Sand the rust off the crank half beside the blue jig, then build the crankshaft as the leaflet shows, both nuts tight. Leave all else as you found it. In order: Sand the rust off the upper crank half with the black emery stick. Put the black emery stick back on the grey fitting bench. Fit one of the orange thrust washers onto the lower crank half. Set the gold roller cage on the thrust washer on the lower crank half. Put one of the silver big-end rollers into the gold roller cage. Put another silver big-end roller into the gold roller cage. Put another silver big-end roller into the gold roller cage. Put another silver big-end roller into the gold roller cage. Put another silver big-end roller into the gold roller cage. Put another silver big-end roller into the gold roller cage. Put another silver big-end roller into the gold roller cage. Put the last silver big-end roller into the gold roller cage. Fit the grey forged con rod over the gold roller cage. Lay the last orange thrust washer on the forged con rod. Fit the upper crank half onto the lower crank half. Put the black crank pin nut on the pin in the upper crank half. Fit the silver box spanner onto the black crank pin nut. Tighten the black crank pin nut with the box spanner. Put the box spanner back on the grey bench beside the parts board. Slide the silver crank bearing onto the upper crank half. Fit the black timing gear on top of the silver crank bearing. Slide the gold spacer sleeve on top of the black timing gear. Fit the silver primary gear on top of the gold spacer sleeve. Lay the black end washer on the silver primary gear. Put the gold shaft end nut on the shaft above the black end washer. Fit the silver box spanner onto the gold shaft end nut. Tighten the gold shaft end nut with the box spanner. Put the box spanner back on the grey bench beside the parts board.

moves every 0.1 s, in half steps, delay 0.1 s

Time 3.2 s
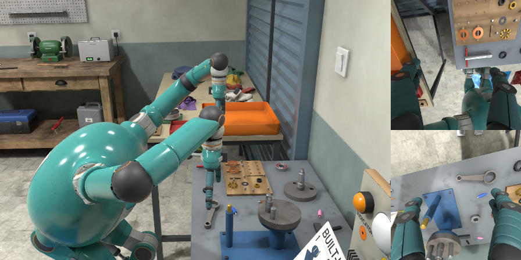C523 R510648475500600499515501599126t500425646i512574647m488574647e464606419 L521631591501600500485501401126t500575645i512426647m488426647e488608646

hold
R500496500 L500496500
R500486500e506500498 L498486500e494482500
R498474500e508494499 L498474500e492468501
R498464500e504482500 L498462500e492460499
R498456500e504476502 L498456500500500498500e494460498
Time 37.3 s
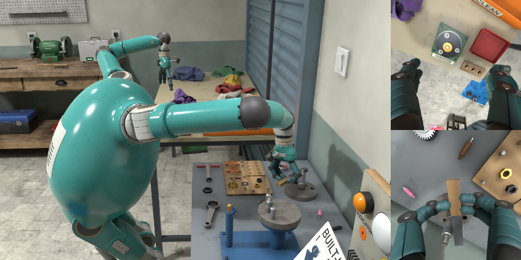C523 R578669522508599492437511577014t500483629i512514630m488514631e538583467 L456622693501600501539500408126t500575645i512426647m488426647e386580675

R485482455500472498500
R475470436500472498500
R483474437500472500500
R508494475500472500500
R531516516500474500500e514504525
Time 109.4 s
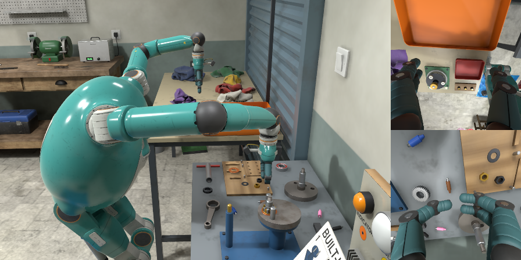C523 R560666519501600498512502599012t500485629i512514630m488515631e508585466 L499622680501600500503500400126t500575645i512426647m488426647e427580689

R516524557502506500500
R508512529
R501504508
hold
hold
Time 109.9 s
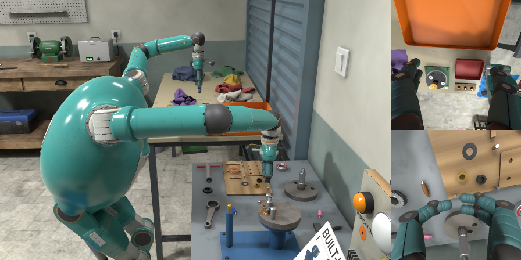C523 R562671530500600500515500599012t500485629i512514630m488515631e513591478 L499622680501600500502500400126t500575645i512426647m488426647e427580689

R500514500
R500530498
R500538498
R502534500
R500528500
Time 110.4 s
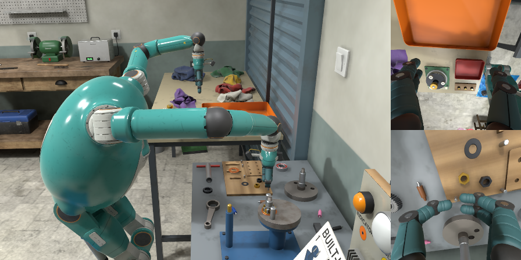C523 R562677529500600500515500599012t500485629i512514630m488515631e513594479 L499622680501600500502500400126t500575645i512426647m488426647e427580689

R500522500
R500518500
R500512500
R500506500
hold
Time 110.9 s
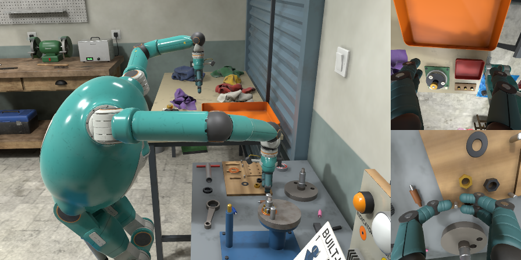C523 R562682529500600500515500599012t500485629i512514630m488515631e514597479 L499622680501600500502500400126t500575645i512426647m488426647e427580689

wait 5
Rt500506500i500495500m500494499
hold
Rm500495500
Rt500504500i500495500m500495500
Rt500503500i500495500m500495500
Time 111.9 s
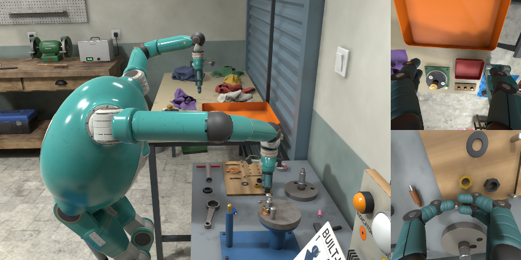C523 R562682530500600500515500599003t500490629i512510630m488510630e514597479 L499622680501600500502500400126t500575645i512426647m488426647e427580689

Rt500498500i500495500m500500499
Rt500500499i500501500m500499499
hold
Rt500502499i500501500m500498500
hold
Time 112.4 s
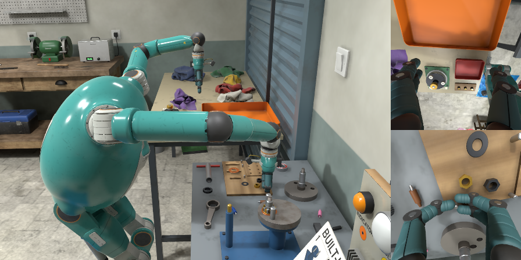C523 R562682529500600500515500599001t500490629i512507631m488509631e514597479 L499622680501600500502500400126t500575645i512426647m488426647e427580689

hold
R498484498
R497464488500498500500
R489440459500494498500m500498499
R481424428498490498500
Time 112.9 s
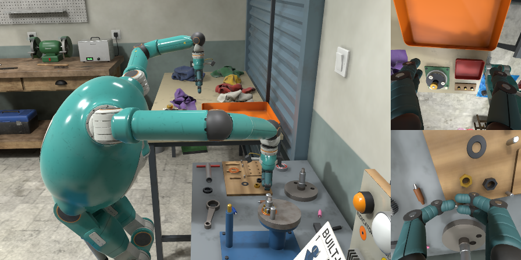C523 R562678528500600500515500599000t500491629i512507630m488509631e513595478 L499622680501600500502500400126t500575645i512426647m488426647e427580689

R478418412496486496500
R475424406496484496500
R475428404496482496500
R475430402494482496500e444454424
R473434400494480496500
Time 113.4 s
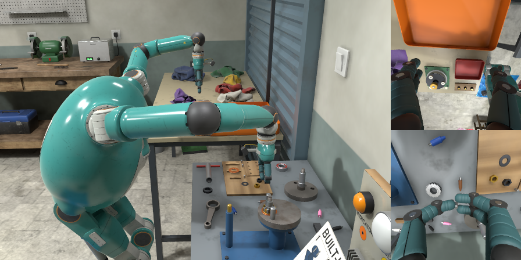C523 R556658506505600498502502600000t500491629i512507630m488509631e502581455 L499622680501600500502500400126t500575645i512426647m488426647e427580689

R474436398494480496500
R472444396494482496500
R474444394496482494500
R472452392496484494500
R472460392498486496500
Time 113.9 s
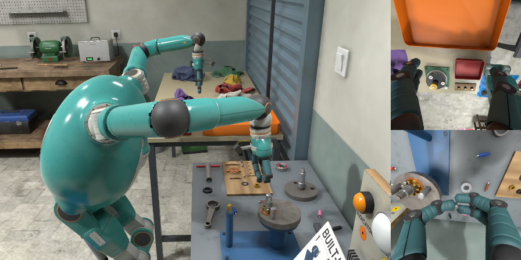C523 R549641477511599495484507598000t500491629i512507630m488509631e483574435 L499622680501600500502500400126t500575645i512426647m488426647e427579689

R477476410498490498500
R483490435498494498500
R493498465
hold
R500500500
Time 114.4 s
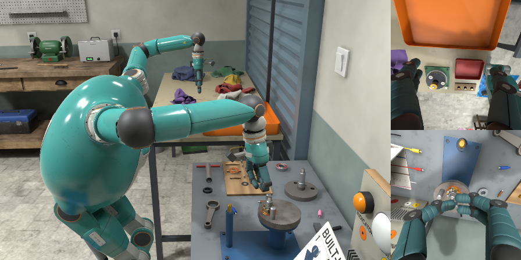C523 R543635457515599495476509597000t500491629i512507630m488509631e468575425 L499622680501600500502500400126t500575645i512426647m488426647e427579689

hold
R500504500
R500524500500500496500
R498546500501498492500
R498556500501498488500
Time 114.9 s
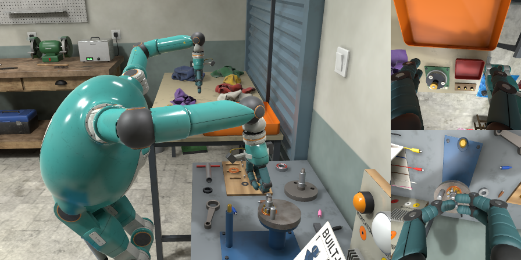C523 R543637457516599495476509597000t500491629i512507630m488509631e468575425 L499622680501600500502500400126t500575645i512426647m488426647e427579689

R498552498501498488500
R500536498
R502520498
R506510498
R506504498
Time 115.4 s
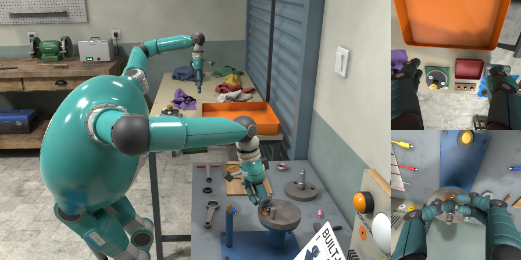C523 R543648456523597495475510596000t500491629i512507630m488509631e466578423 L499622680501600500502500400126t500575645i512426647m488426647e427579689

R506502498
R506502500
Re502496502
hold
hold
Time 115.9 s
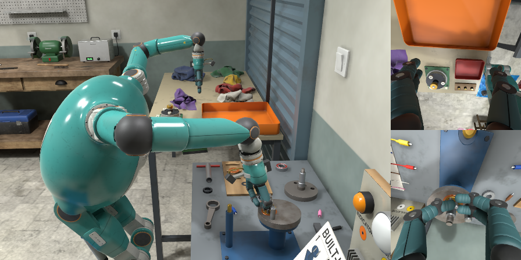C523 R545649456523597495475510596000t500491629i512507630m488509631e467578424 L499622680501600500502500400126t500575645i512426647m488426647e427579689

hold
hold
R500498498
hold
hold
hold
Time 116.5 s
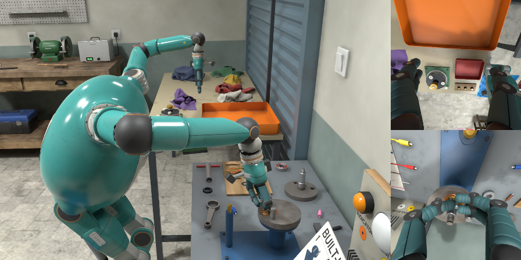C523 R545649456523597495475510596000t500491629i512507630m488509631e467578424 L499622680501600500502500400126t500575645i512426647m488426647e427579689

R500500502
hold
hold
hold
Rm500499499
Rt500500499m500499500
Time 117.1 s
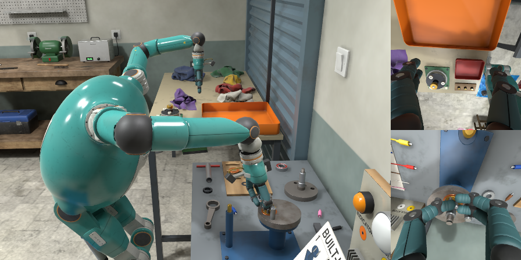C523 R545649456523597495475510596000t500491629i512507630m488509631e467578424 L499622680501600500502500400126t500575645i512426647m488426647e427579689

Rt500498500i500502500m500502500
Rt500497500i500503500m500503500
Rt500496500i500505500m500505500
Rt500495500i500507500m500505500
Rt500497500
